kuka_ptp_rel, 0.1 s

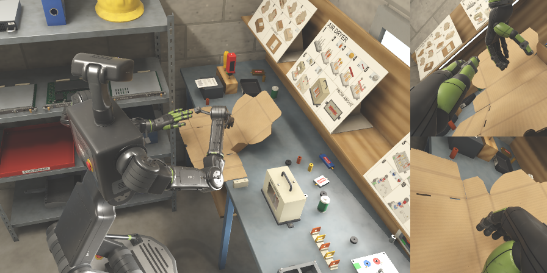R joints 54 5 -48 79 35 -76 14, 568 52 946, 0 1 -100, 80 59 1, 80, tips 15 -1 125, 21 94 126, 4 94 125, -12 95 122, -27 95 107. L joints -12 48 -28 130 -41 -35 76, 427 183 921, 69 -16 -71, -69 15 -71, 29, tips 55 -104 74, 27 -143 97, 5 -153 102, -17 -142 102, -39 -123 85. Torso joints 455. Base. Camera -280 -985 2121, 44 60 -67, 83 -56 4

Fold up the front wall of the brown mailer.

R: PTP_REL {A1 0.30, A2 -0.05, A3 -0.20, A4 -2.15, A5 2.95, A6 1.41, A7 -5.27}
R: GRIP(80.1)
L: GRIP(29.0)
